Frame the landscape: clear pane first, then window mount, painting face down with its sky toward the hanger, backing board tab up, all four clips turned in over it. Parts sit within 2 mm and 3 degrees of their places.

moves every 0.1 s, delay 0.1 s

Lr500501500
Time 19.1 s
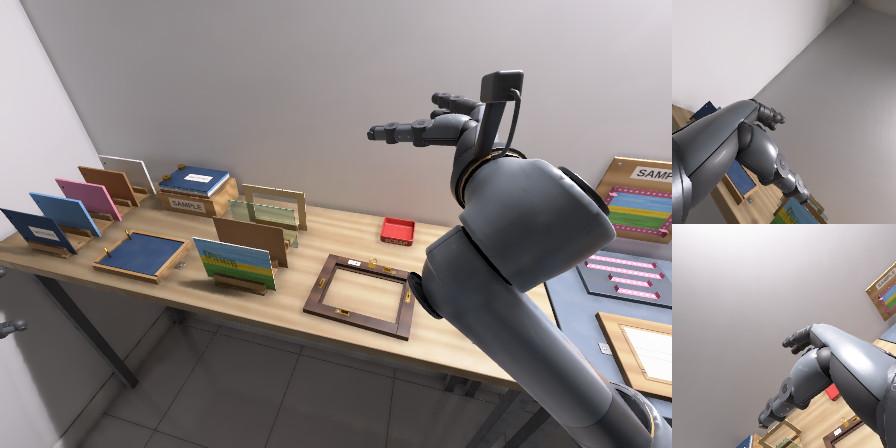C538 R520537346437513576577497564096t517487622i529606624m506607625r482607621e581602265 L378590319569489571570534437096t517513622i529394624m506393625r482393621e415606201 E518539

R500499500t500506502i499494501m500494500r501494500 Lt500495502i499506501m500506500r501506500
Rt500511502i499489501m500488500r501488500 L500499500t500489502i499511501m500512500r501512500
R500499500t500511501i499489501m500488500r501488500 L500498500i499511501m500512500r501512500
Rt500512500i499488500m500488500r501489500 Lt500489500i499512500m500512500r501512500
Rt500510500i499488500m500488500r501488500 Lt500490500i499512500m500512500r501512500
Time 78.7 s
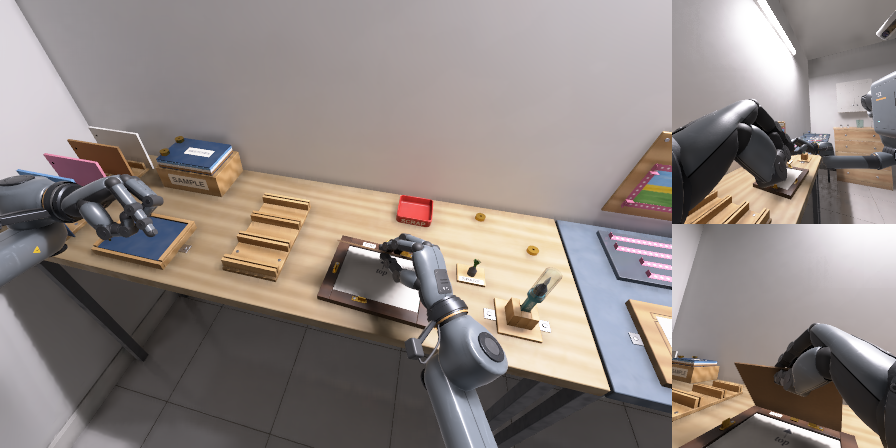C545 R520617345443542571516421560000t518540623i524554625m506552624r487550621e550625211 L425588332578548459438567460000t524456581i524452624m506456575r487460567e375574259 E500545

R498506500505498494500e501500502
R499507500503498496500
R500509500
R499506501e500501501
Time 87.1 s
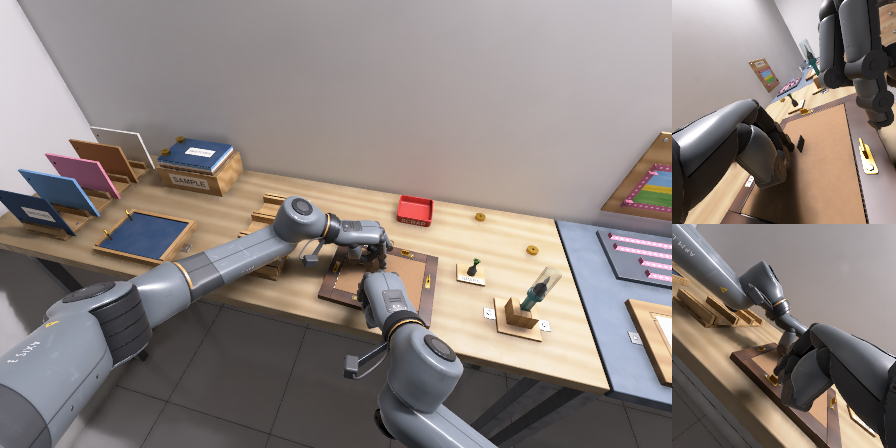C544 R510633332482587546494453588000t524544581i524547623m506543575r487541567e585620229 L521642360544590495411542484000t523456581i524451624m506456575r487460567e424592297 E500545

hold
R501501503
Li500505498
Li500506498
R501506503
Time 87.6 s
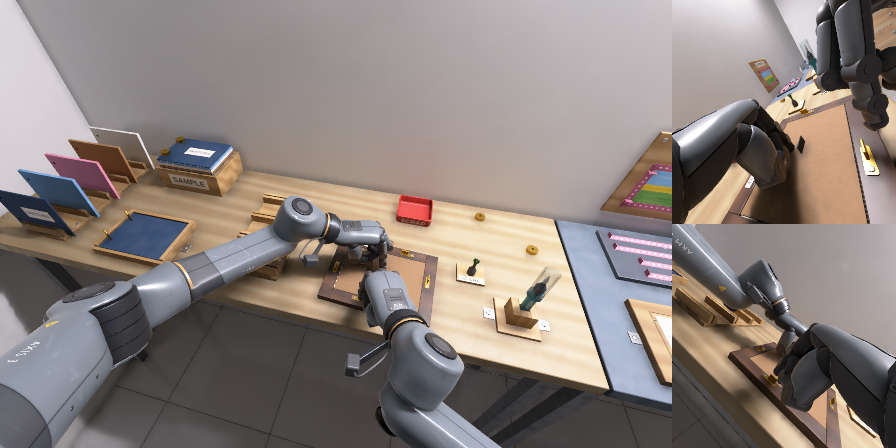C544 R511633333482587546494453588000t524544581i524547623m506543575r487541567e585619229 L521642359544590495411542484000t523456580i524452624m506456575r487460567e424592297 E500545

R501515504
R503519508
R506514514
R507507519e503498511
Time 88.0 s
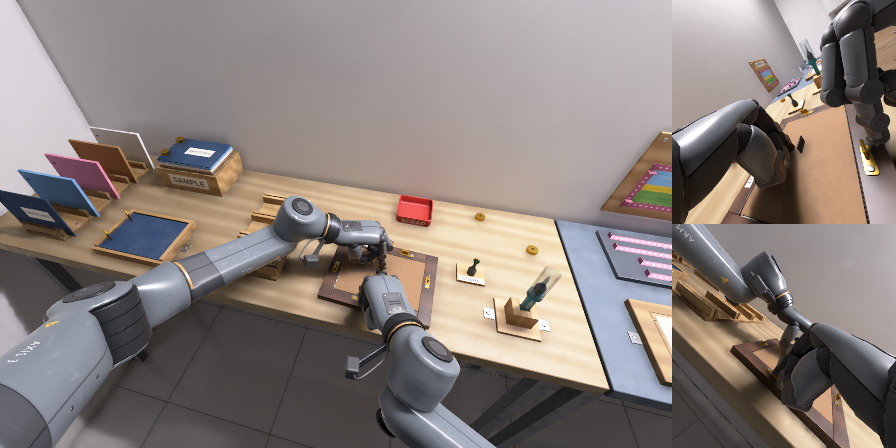C544 R511639335483587546494453588000t524544581i523547623m506543575r487541567e585620229 L521642360544590495411542484000t523456581i524452624m506456575r487460567e424592297 E500545

R506503521e503499515
R502501518i500504502e500501513
R497502511e497502509 Li499506498
R496501506
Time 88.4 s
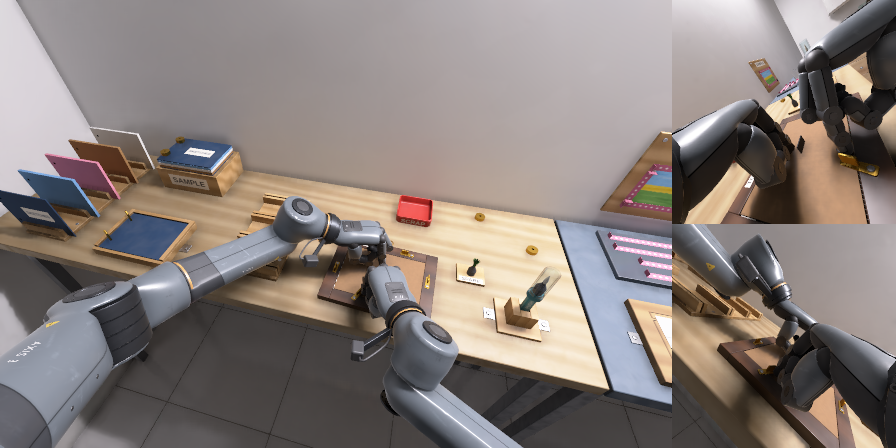C544 R513640342482587546494453588000t524544581i524548624m506543575r487541567e585620234 L521642359544590495411542484000t523456581i524452624m506456575r487460567e424592296 E500545

Ri500498499
hold
Li500504498
R498501502i500501500
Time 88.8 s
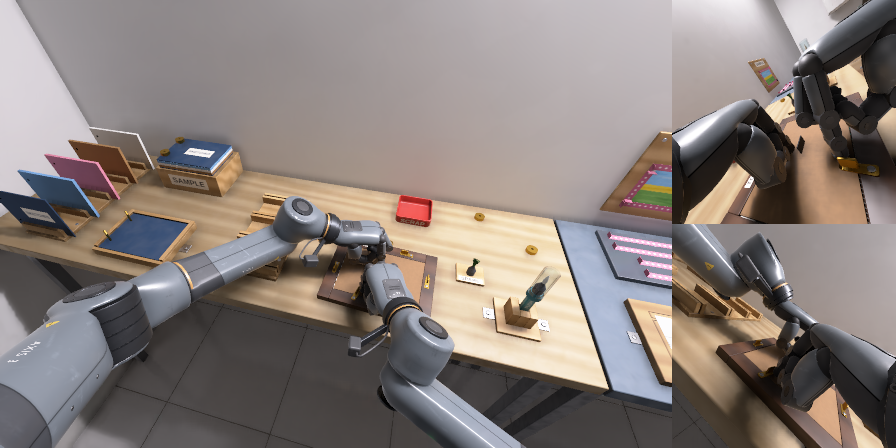C544 R512640342483587546494453588000t524544581i523546623m506543575r487541567e584620235 L521642359543590495411542484000t523457581i523453624m506456575r487460567e424592297 E500545

R497501502i500502501
R495501502i500503501 Li500503499
R495501502 Li500503499
R495501502i500501500 L498516500
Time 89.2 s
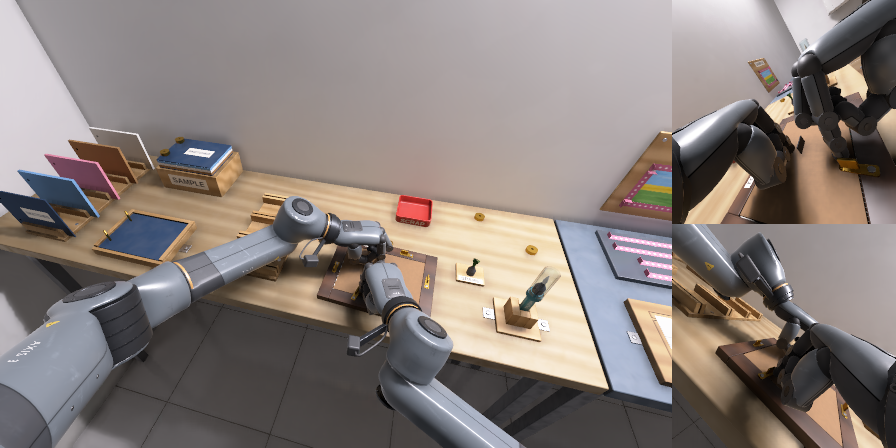C544 R512640342483587546494453588000t524544581i523545623m506543575r487541567e584620235 L521642360543590495411542484000t523457581i523454624m506456575r487460567e424592297 E500545

Ri500503501
Ri500504502 Li500504498
Ri500505502
R495501502i500503501 Li500503499
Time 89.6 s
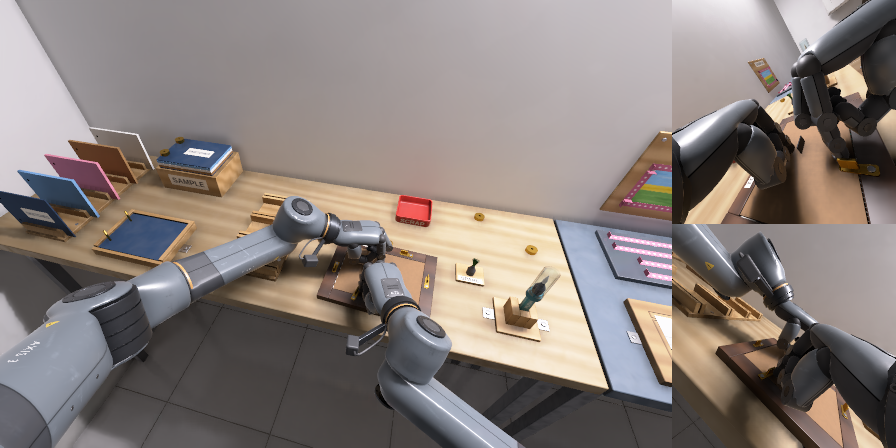C544 R511640343483587546494453588000t524544581i523545623m506543575r487541567e583620236 L521642360543590495411542484000t523457581i523453623m506456575r487460567e424592297 E500545

R494501503i500501500
R493501504 Li500502499
Li500503499
hold
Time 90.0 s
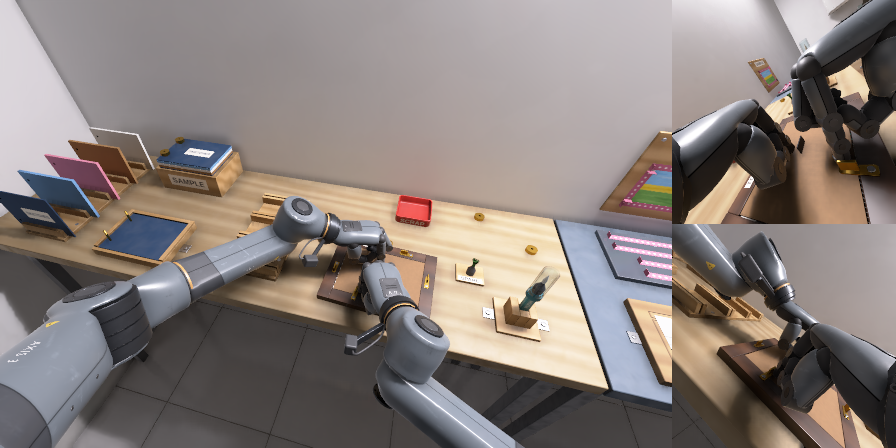C544 R511640343483587546494453588000t524543581i523545623m506543575r487541567e583621236 L521642360543590495411542484000t523457581i523453624m506456575r487460567e424592297 E500545

Ri500502500
Ri500502500
R499499501i500503500 L499516500
R504496499
R511491500500499500500i500503501 Li500504498
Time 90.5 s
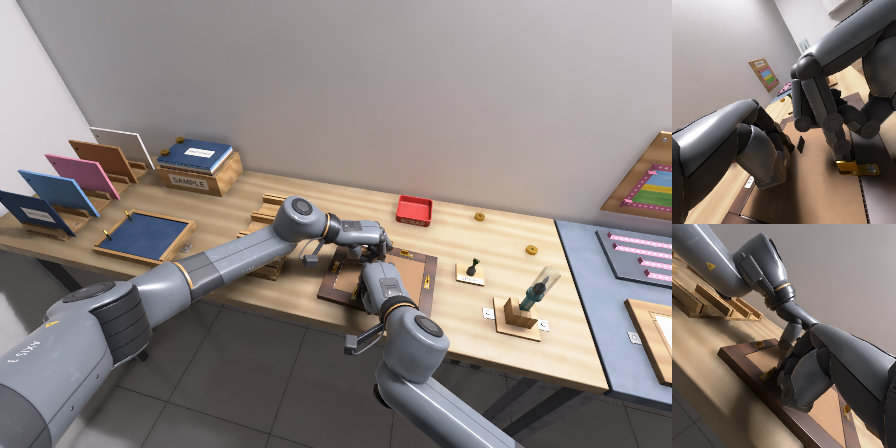C544 R511639342483587546494453588000t524543581i523546623m506543575r487541567e584620235 L521642359544590494411542484000t523457581i524452624m506456575r487460567e424592297 E500545

R520488503500497500500i500503501
R531489506501494499500i500502501 L500516500
R543496509501491498500i500501500e542471497 Li500504498
R550501510501490497500i500499500e546462496 Li500503499
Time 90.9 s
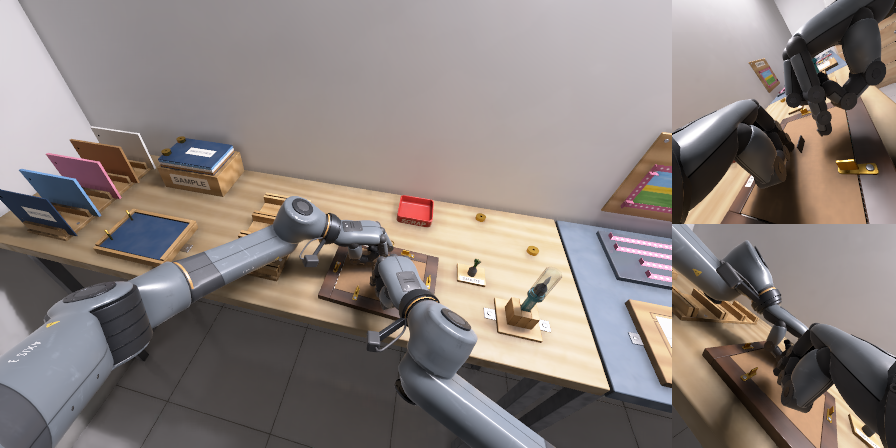C544 R522634343481587546487452587000t524544581i524548624m506543575r487541567e597612234 L521642359544590495411542484000t523456580i524451624m506456575r487460567e424592297 E500545

R552502511501490497500 Li500502499
R549502511501489497500 Li499507497
R545503510501490497500
R536505510501492498500 Li499508497
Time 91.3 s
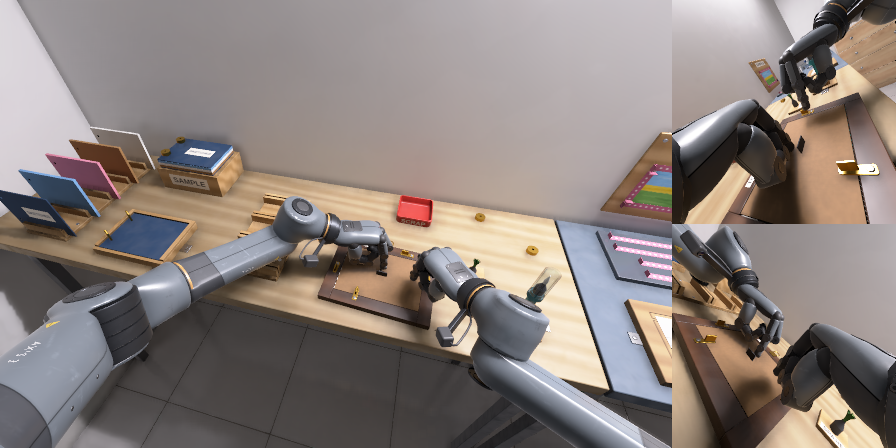C544 R543634347478587544471451582000t524544581i523547624m506543575r487541567e613594233 L521642359544590495411542484000t523456580i524451624m506456575r487460567e424592297 E500545

R522513508501495499500
R506517508500496499500 Li500504499
R493513509500495500500 Li500506498
R486507510500495500500 Li499507497
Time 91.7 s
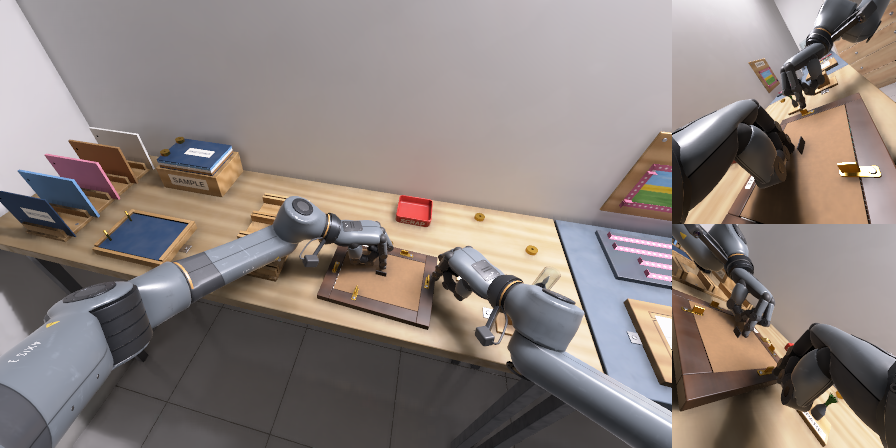C544 R550639350475587543463451579000t524544581i523547624m506543575r487541567e614592235 L521642360544590495411542484000t523456580i523453624m506456575r487460567e424592297 E500545

R484504507499494500500
R487502503499495500500
R492502498
R495501496
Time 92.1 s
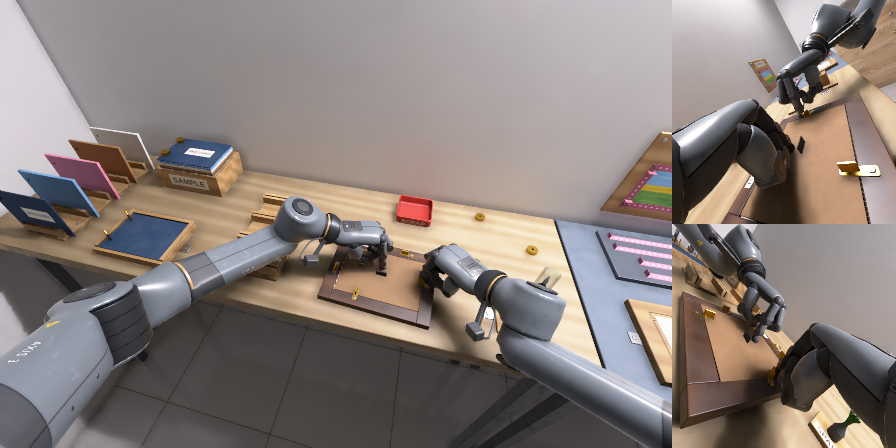C544 R544639351472587541458451576000t524544581i523547624m506543575r487541567e614592240 L521642359544590495411542484000t523456581i523453624m506456575r487460567e424592296 E500545

Ri500499500
hold
hold
R498502500
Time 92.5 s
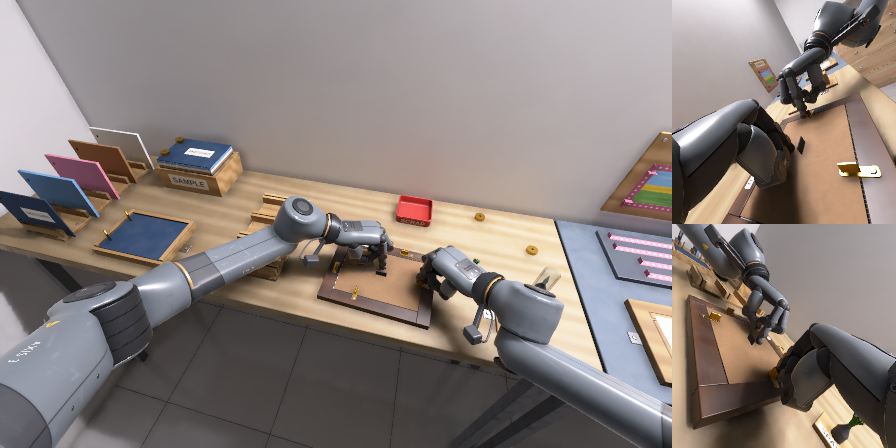C544 R544639350472587541458451576000t524544581i524548624m506543575r487541567e614592239 L521642359544590494411542484000t523456581i523453624m506456575r487460567e424592296 E500545

R498502498i500498499
hold
hold
Ri500496499 Li500506498
hold
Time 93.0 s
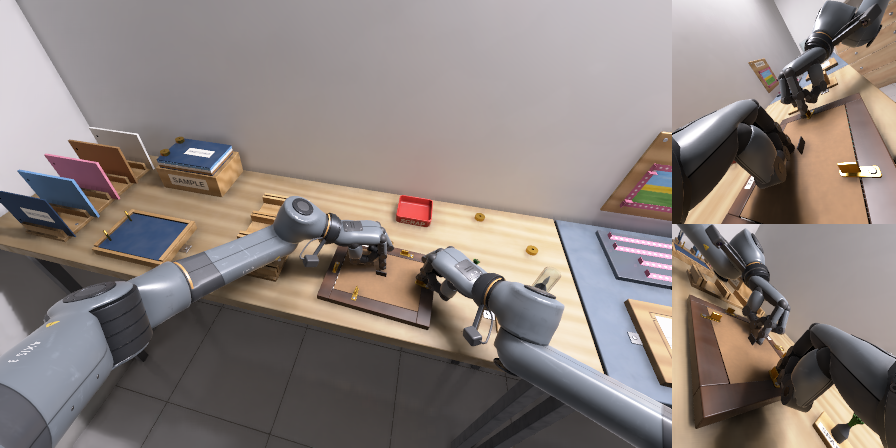C544 R543639349473587541458451576000t524544581i524549624m506543575r487541567e614592238 L521642359544590494411542484000t523456581i523454624m506456575r487460567e424592296 E500545

hold
R497501498i500496498 Li500505498
R497501497i500495498 Li500504498
hold
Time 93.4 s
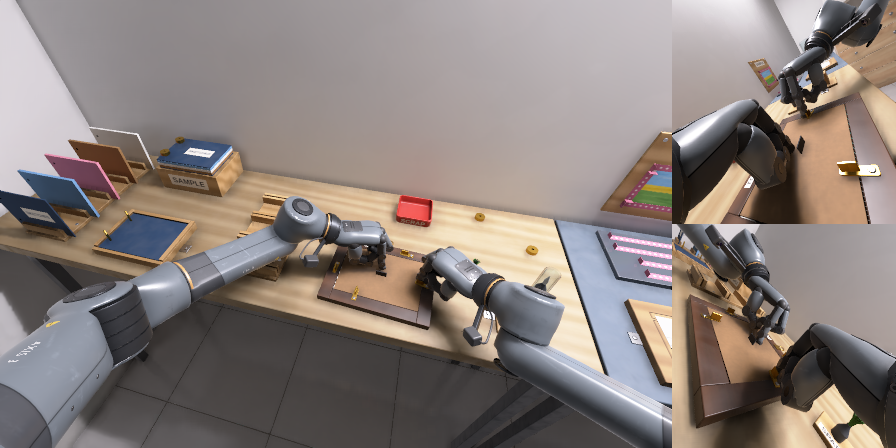C544 R543640349473587541458451576000t524544581i524549624m506543575r487541567e614592238 L521642359544590494411542484000t523457581i523454623m506456575r487460567e424592296 E500545

hold
R496501497i499493498
R496501496
hold
Ri499492497 Li500503499
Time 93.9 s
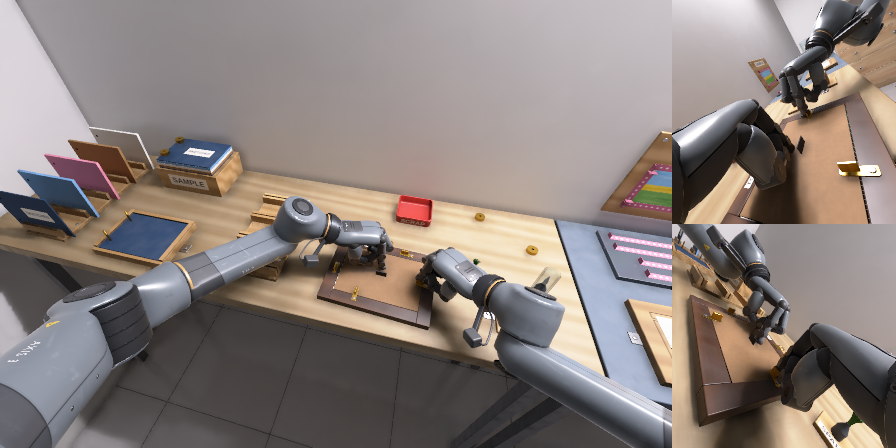C544 R543639348473587541458451576000t524544581i524550625m506543575r487541567e614592237 L521642359543590494411542484000t523457581i523454623m506456575r487460567e424592296 E500545

hold
Ri499492497
Ri499491497
R498502499i499491496
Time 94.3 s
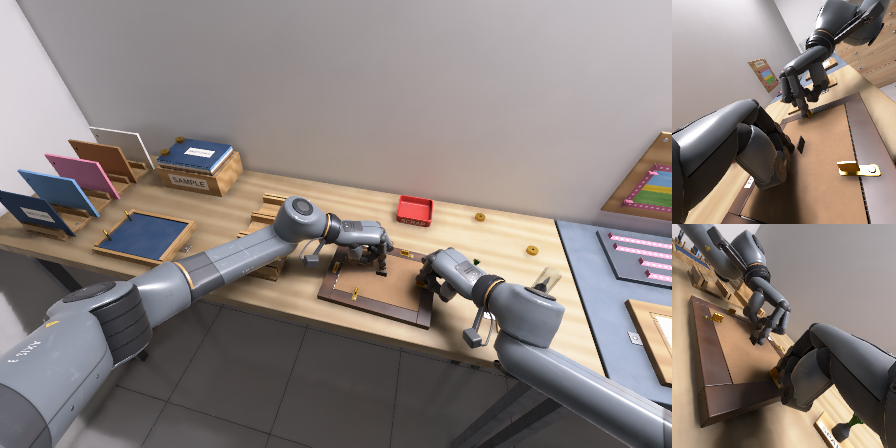C544 R543639348473587541458451576000t524544581i524549624m506543575r487541567e614593237 L521642359544590494411542484000t523457581i523453624m506456575r487460567e424592296 E500545

R500500505i499491496
R502497511i499491496
R502489514499502501500
R501484518499506501500i500499500
